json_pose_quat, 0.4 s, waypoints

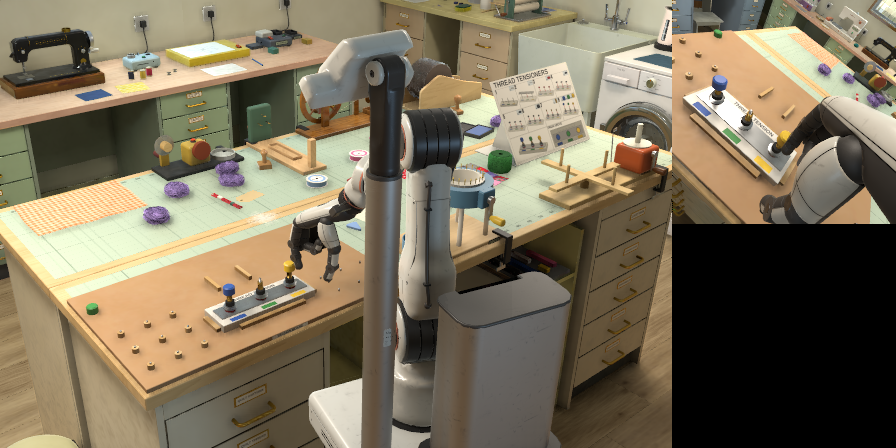R 528 27 108, -5 11 -99, 88 47 1, 44, tips 21 20 176, 20 109 178, 9 61 105, -14 57 94, -30 55 84. Base. Camera -973 645 1042, 81 -37 -45, -41 -91 0
{"arm": {"position": [0.528, 0.027, 0.108], "rotation": [0.049, -0.514, -0.855, -0.034], "gripper": 0.044, "thumb": [0.021, 0.020, 0.176], "index": [0.020, 0.109, 0.178], "middle": [0.009, 0.061, 0.105], "ring": [-0.014, 0.057, 0.094], "little": [-0.030, 0.055, 0.084]}, "base": [0.000, 0.000, 0.000]}

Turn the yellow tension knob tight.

{"arm": {"position": [0.532, 0.057, 0.107], "rotation": [0.052, -0.511, -0.858, -0.033], "gripper": 0.046, "index": [0.022, 0.113, 0.178], "middle": [0.009, 0.062, 0.104]}}
